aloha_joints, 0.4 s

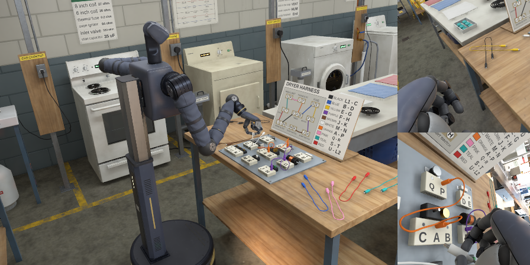R joints 12 13 -17 119 -32 -114 28, 444 -300 118, -22 -35 -91, 81 -59 3, 1, tips 20 35 106, 18 56 109, 7 46 62, -10 44 56, -22 42 51. L joints 80 121 -84 123 119 -51 -12, 320 432 271, -6 -33 -94, -99 17 0, 13, tips 17 -27 106, 18 -67 108, 6 -44 74, -10 -40 66, -21 -39 60. Torso joints 817. Base. Camera -594 -1679 865, 42 82 -38, 87 -49 -8
[1.389, 2.108, -1.469, 2.140, 2.085, -0.891, -0.205, 0.14, 0.017, -0.027, 0.106, 0.018, -0.067, 0.108, 0.006, -0.044, 0.074, -0.010, -0.040, 0.066, -0.021, -0.039, 0.060, 0.202, 0.224, -0.305, 2.077, -0.551, -1.992, 0.492, 0.01, 0.020, 0.035, 0.106, 0.018, 0.056, 0.109, 0.007, 0.046, 0.062, -0.010, 0.044, 0.056, -0.022, 0.042, 0.051, 0.817, 0.000, 0.000, 0.000]

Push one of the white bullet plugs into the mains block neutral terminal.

[1.389, 2.109, -1.465, 2.141, 2.085, -0.894, -0.203, 0.14, 0.017, -0.027, 0.106, 0.018, -0.067, 0.108, 0.006, -0.044, 0.074, -0.010, -0.040, 0.065, -0.021, -0.039, 0.059, 0.078, 0.223, -0.457, 2.120, -0.733, -1.867, 0.254, 0.00, 0.019, 0.046, 0.101, 0.020, 0.045, 0.102, 0.007, 0.046, 0.063, -0.010, 0.044, 0.056, -0.021, 0.042, 0.051, 0.816, 0.000, 0.000, 0.000]
